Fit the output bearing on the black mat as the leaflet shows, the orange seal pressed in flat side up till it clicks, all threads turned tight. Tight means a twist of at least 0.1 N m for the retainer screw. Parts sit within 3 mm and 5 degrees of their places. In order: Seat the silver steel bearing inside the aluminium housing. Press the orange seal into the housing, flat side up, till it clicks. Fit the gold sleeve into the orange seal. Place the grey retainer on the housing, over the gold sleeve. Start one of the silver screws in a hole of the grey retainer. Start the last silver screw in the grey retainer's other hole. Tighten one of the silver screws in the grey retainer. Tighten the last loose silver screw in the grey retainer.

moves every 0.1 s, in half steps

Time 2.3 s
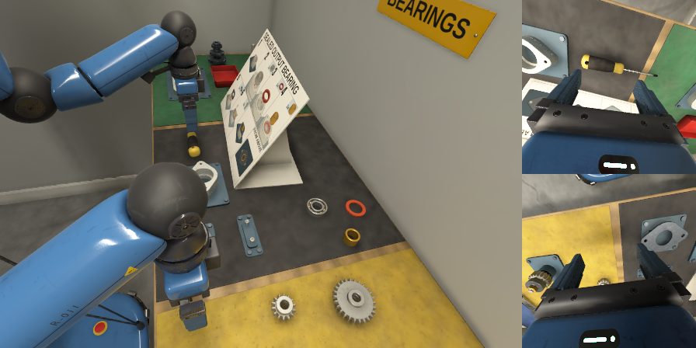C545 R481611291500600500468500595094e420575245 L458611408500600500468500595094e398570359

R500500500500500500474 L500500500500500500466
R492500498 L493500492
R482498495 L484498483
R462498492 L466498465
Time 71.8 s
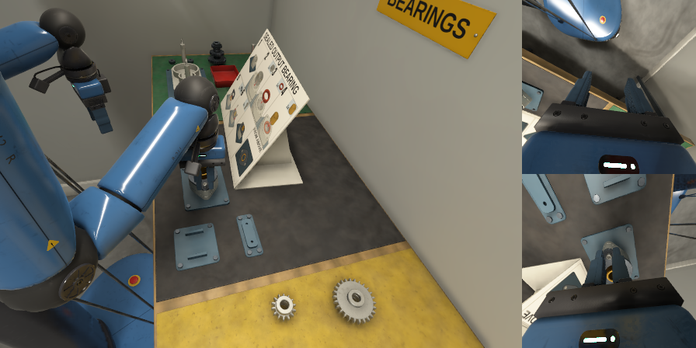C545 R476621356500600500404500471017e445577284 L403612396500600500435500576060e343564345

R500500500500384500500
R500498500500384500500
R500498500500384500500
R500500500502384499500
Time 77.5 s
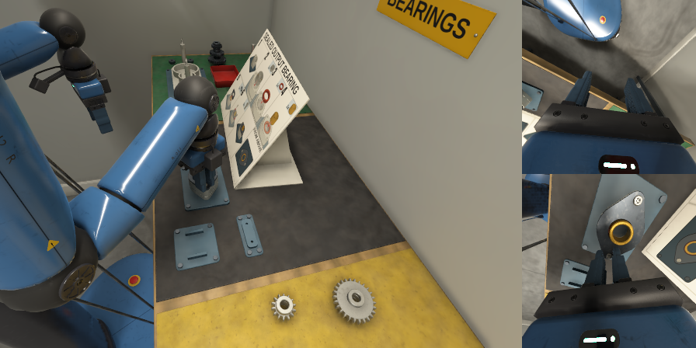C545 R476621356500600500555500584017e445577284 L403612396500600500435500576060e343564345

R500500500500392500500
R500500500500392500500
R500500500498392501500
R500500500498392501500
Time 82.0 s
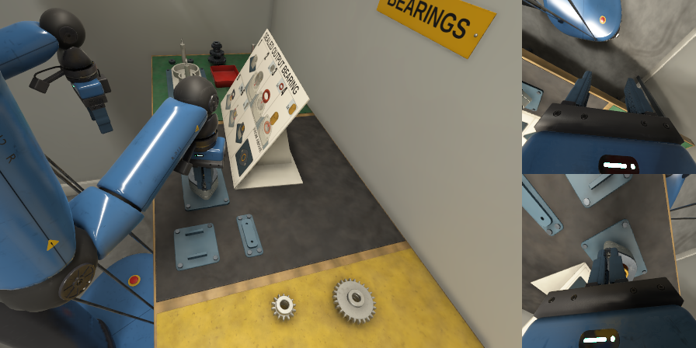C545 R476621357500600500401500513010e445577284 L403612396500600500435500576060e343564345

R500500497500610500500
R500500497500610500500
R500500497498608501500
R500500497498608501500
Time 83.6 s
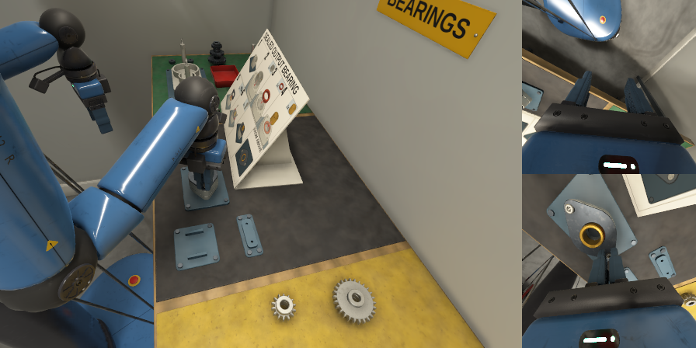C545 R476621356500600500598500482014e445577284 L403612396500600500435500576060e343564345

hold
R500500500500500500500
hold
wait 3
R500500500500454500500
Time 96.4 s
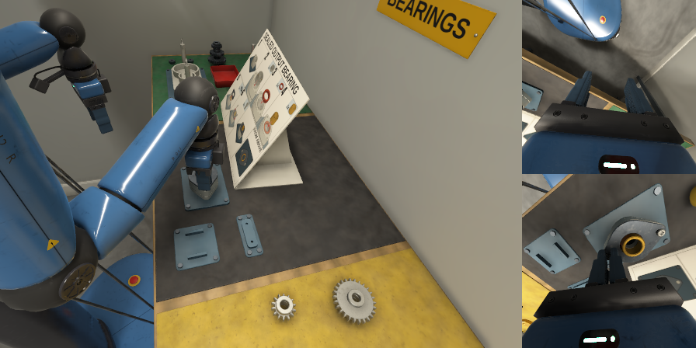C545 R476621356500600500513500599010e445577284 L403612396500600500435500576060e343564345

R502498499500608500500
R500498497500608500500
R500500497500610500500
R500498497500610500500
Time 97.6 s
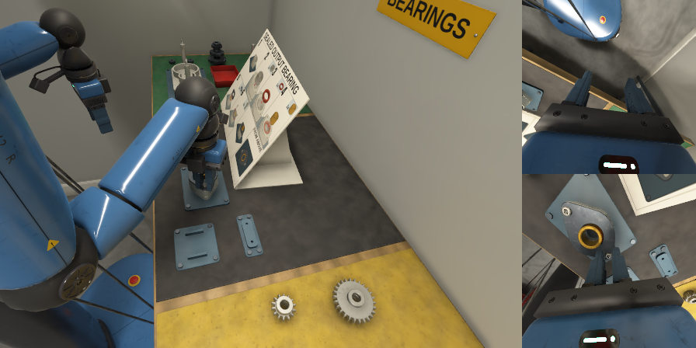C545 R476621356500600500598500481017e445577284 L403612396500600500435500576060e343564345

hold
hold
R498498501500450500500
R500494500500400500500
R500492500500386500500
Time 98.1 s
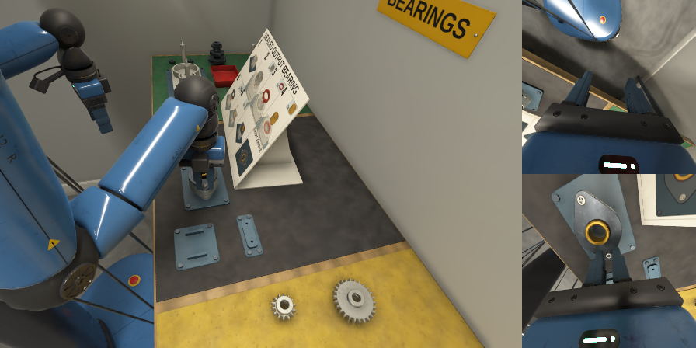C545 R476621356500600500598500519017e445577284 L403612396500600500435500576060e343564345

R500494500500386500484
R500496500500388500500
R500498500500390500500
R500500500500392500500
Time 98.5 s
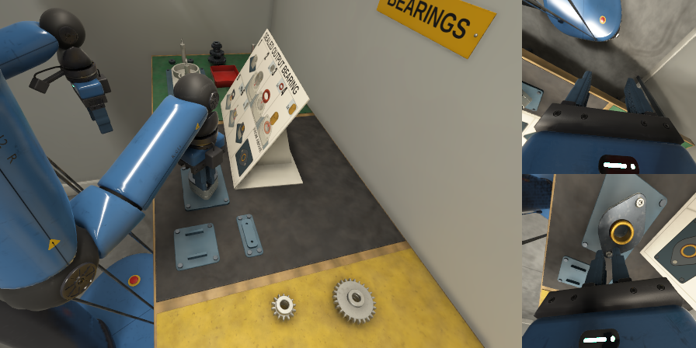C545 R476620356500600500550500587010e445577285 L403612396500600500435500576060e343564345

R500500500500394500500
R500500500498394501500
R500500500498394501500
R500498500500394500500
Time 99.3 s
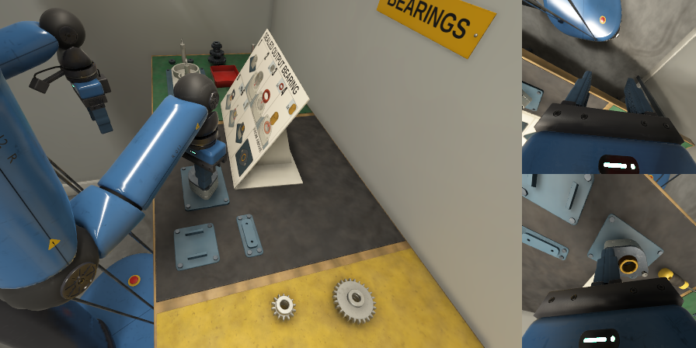C545 R476620356500600500410500543000e445577285 L403612396500600500435500576060e343564345

R500500500500394500500
R500500500500394500500
R500500500500392500500
R500500500500392500500
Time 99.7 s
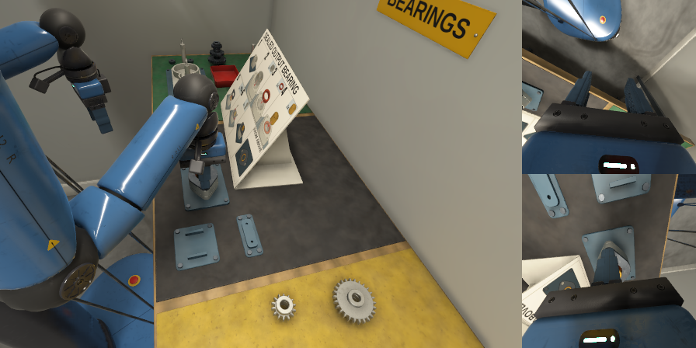C545 R476620356500600500407500463000e445577284 L403612396500600500435500576060e343564345

R500498500500394500500
R500498500500394500500
R500500500500394500500
R500500500500394500500
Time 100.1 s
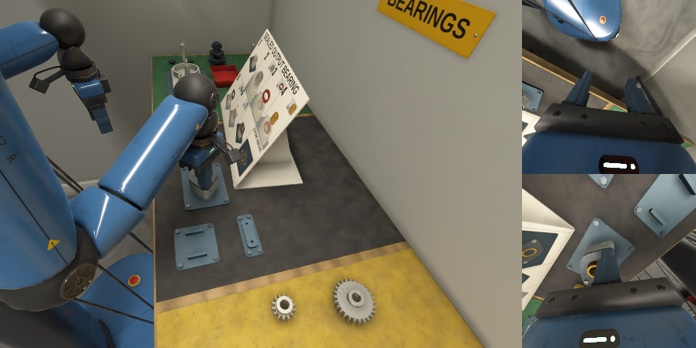C545 R476620356500600500464500407000e445577284 L403612396500600500435500576060e343564345

R500500500500394500500
R500500500500392500500
R500500500500392500500
R500498500500394500500
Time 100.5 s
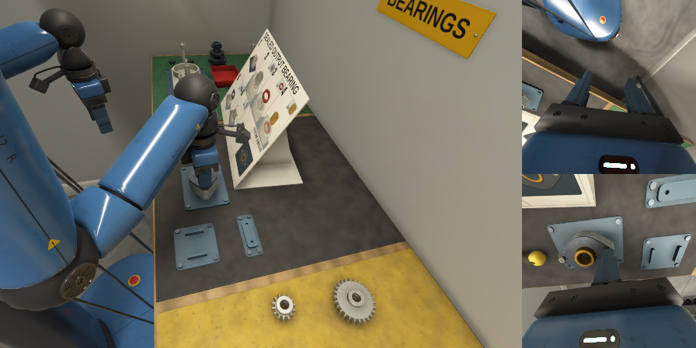C545 R476620356500600500544500410000e445577285 L403612396500600500435500576060e343564345

R500500500500402500500
R500508500500438500500
R500516500
R500520500
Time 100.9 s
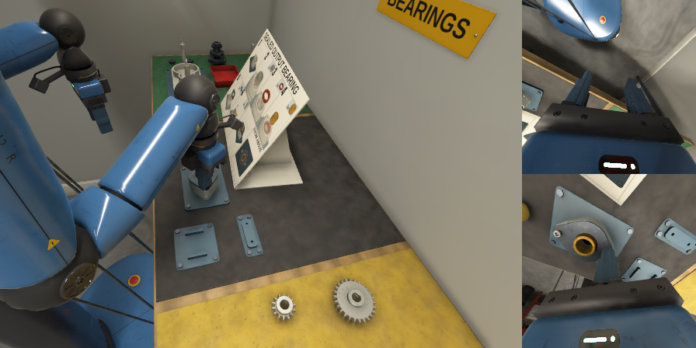C545 R476621356500600500581500441000e445577285 L403612396500600500435500576060e343564345

R499528498
R499530498
hold
hold
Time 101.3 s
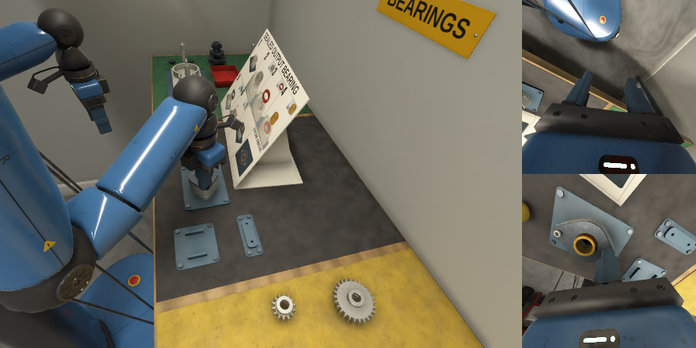C545 R476621356501600501581500441000e445577284 L402612396500600500435500576060e343564345

R500534497
R500540497498508501500
R500540497498546501500
R500540497500588503500
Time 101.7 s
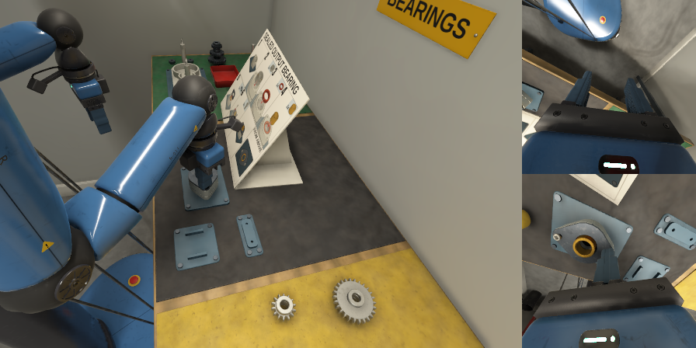C545 R476621356501600501571500430000e445577284 L402612396500600500435500576060e343564345

R500540497498606504500
R500540497498610504500
R500540497497612503500
R502540499497612503500
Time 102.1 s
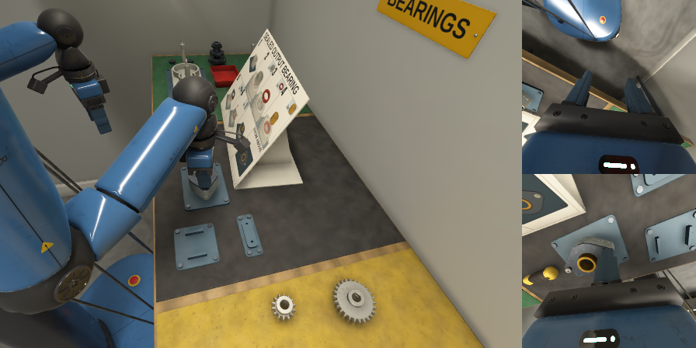C545 R476621356501600501497501400000e445577284 L402612396500600500435500576060e343564345

R502540499498610501500
R503540497498610501500
R503540497498610504500
R503540497498610504500
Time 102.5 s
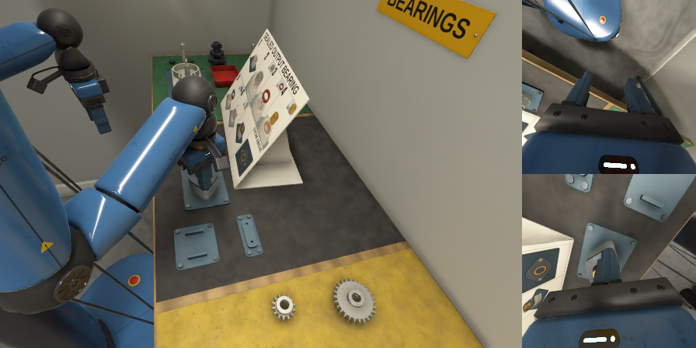C545 R476621356501600501424501435000e445577284 L402612396500600500435500576060e343564345

R503540497497610503500
R503540497497610503500
R503540497498612501500
R503540497498612501500
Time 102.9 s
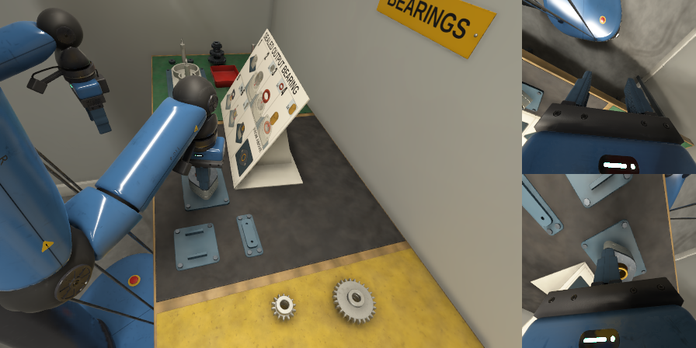C545 R476621357501600501401501512000e445577284 L402612396500600500435500576060e343564345

R502540496497610503500
R502540496497610503500
R502540496497610503500
R502540496497612503500
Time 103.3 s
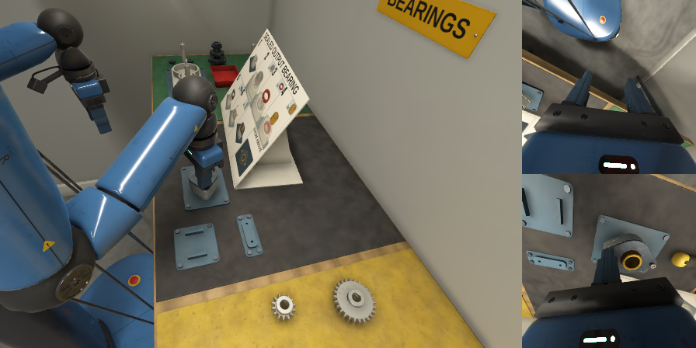C545 R476621357501600501442500582000e445577285 L402612396500600500435500576060e343564345

R502540496498612501500
R502540496498610501500
R502540496497610503500
R502540496498612504500
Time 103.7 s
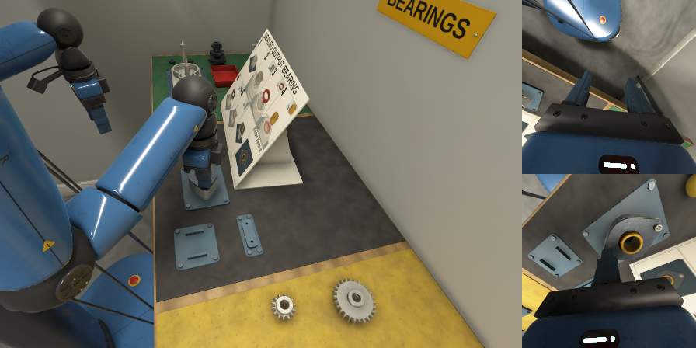C545 R476621357501600501522499598000e445577285 L402612396500600500435500576060e343564345

R502540496497612503500
R502540496497610503500
R500540494498612501500
R500540497498612501500
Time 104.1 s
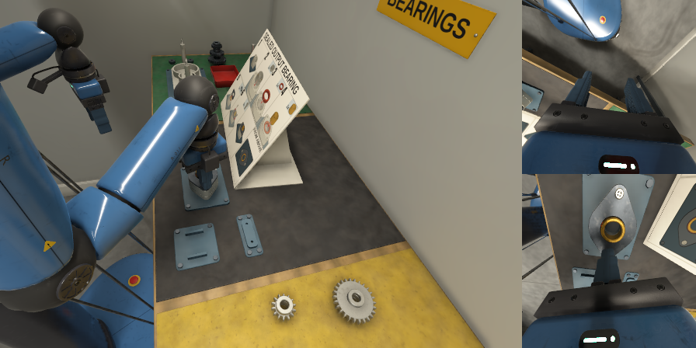C545 R476621356501600501587499550000e445577285 L402612396500600500435500576060e343564345

R499540498500612503500
R499538498500606503500
R498528501498566501500
R497518503498524501500
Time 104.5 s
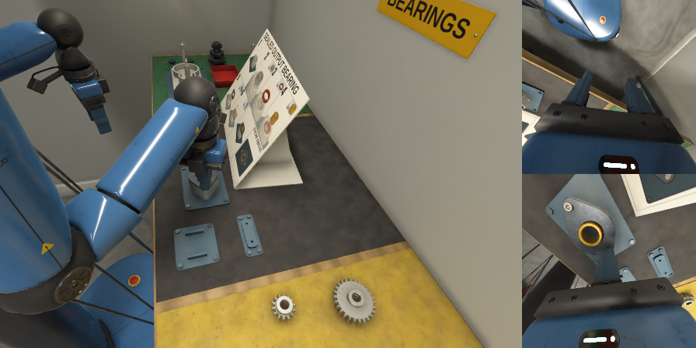C545 R477621356501600501599500484000e445577284 L402612396500600500435500576060e343564345

R495506504
R495496504
R497494503
R498494501500502500500
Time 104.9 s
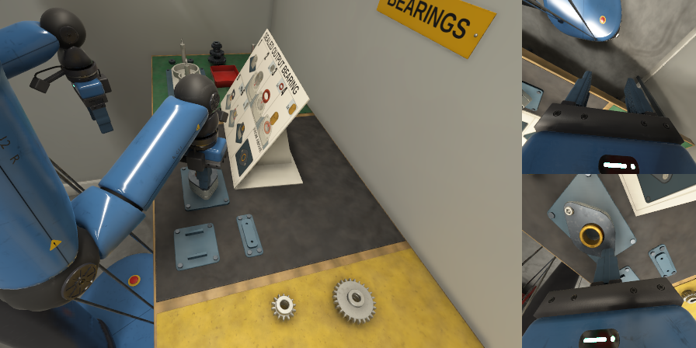C545 R476620357500600500598500482000e445577284 L403612397500600500435500576060e343564345

hold
hold
hold
hold
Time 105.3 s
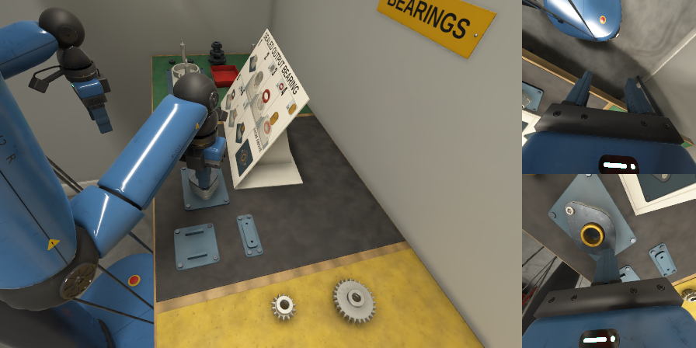C545 R476620356500600500598500481000e445577285 L403612396500600500435500576060e343564345

R500504500
R500504500
hold
hold
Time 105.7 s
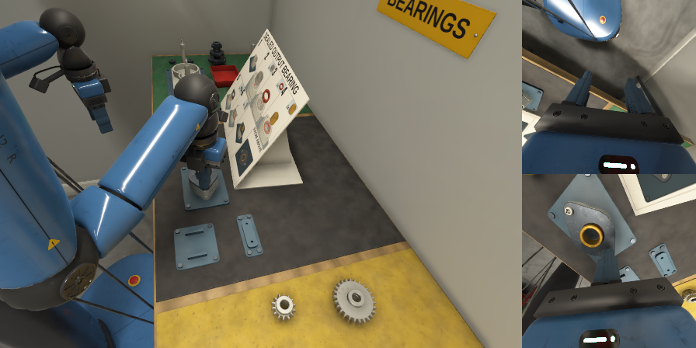C545 R476620356500600500598500481000e445577285 L403612396500600500435500576060e343564345

R501490502500452500500
R500480503500404500517
R497486515500390500500
R492496531500390500500
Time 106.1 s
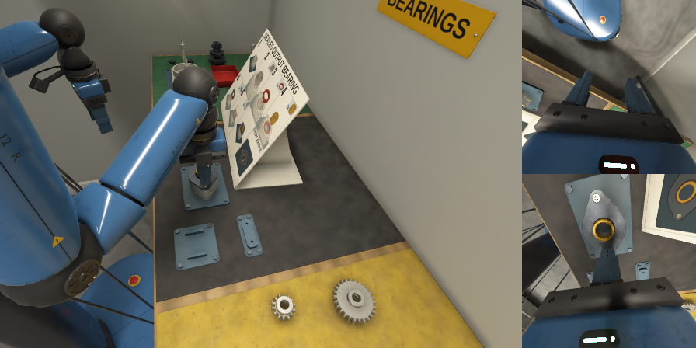C545 R476617358500600500593500538008e446577286 L403612396500600500435500576060e343564345

R489500536500390500500
R487500537500390500500
R487500537500388500500
R490500538500388500500
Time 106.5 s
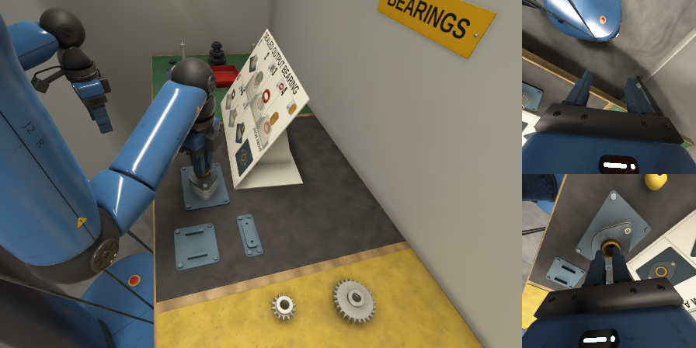C545 R473617366500600500532500595017e449578293 L403612396500600500435500576060e343564345

R489500536498390501500
R489500536500390500500
R490500538501390502500
R491502532500390500500
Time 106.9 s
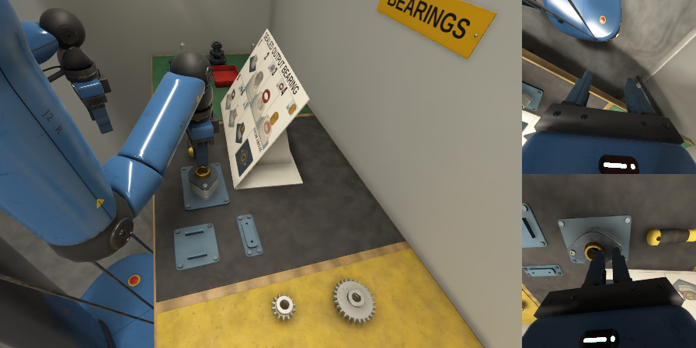C545 R471617375500600500450500587017e451578300 L403612396500600500435500576060e343564345

R493508519500388500500
R498514507500388500500
R501516502500390500500
R500516497500390500500
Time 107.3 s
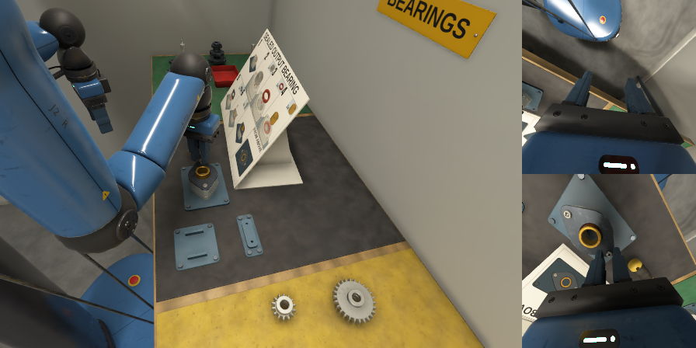C545 R470620377500600500402500518017e451578302 L403612396500600500435500576060e343564345

R500510497500390500500
R500502500500388500500
R500500500500388500500
R500500500500390500500
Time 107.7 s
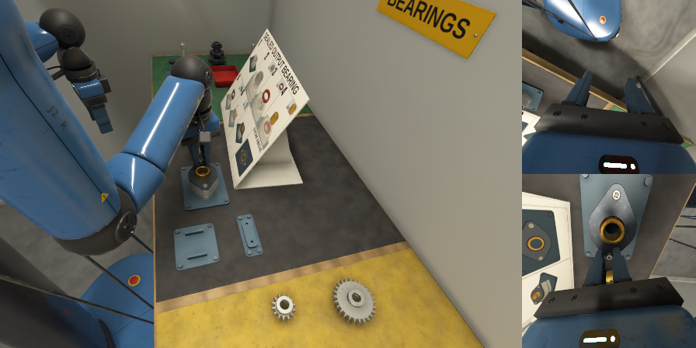C545 R470621377500600500422500438017e451578301 L403612396500600500435500576060e343564345

R500500500500390500500
R500500500500388500500
R500500500500388500500
R500500500500390500500
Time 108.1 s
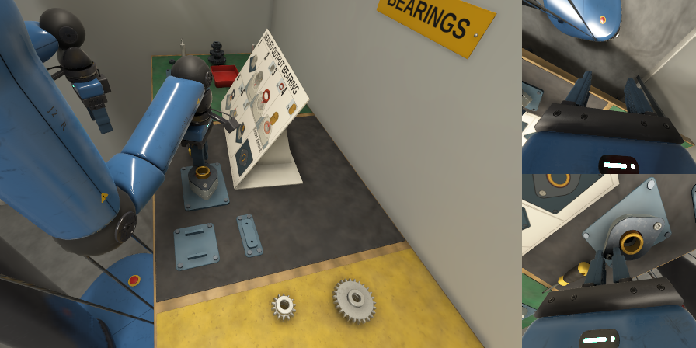C545 R470621377500600500496500400017e451578301 L403612396500600500435500576060e343564345

R500500500500390500500
R500498500500388500500
R500498500500388500500
R500500500500396500483
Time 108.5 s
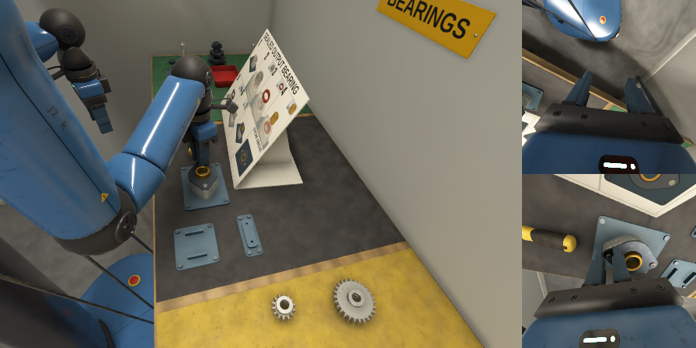C545 R470621377500600500573500432017e451578301 L403612396500600500435500576060e343564345

R500500500500438500500
R500500500500480500500
hold
hold
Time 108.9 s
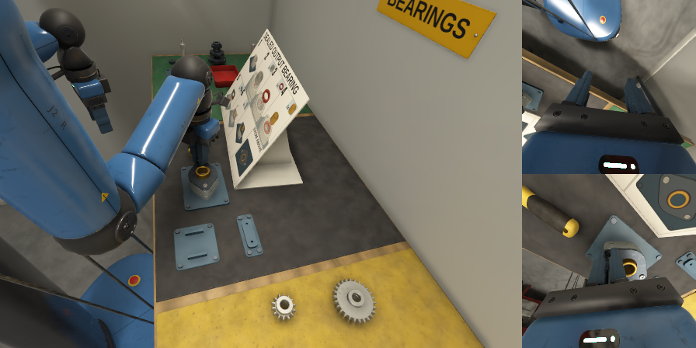C545 R470621377500600500589500455010e451578301 L403612396500600500435500576060e343564345

hold
hold
hold
R502500499500546500500
R502500499500592500500
